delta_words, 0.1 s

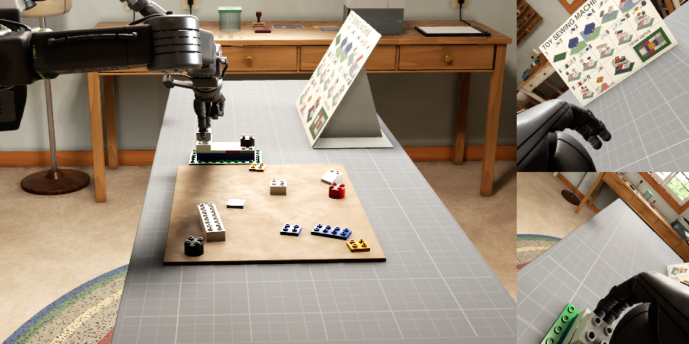R -120 498 1739, 0 100 0, 1 0 100, 26, tips 12 18 104, 20 57 105, 6 57 105, -9 35 47, -18 35 43. L -232 363 2011, 0 100 0, -95 0 -31, 44, tips 13 -11 104, 20 -67 105, 5 -67 105, -9 -34 55, -18 -32 50. Base. Camera 565, 0 32 95, 100 0 0

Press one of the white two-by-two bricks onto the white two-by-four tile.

R right 2 down 1 close 15t503528491i498485495m499487495r500500500l500500500 L right 0 open 1t500500500i500500500m500500500r500500500l500500499 B500500500
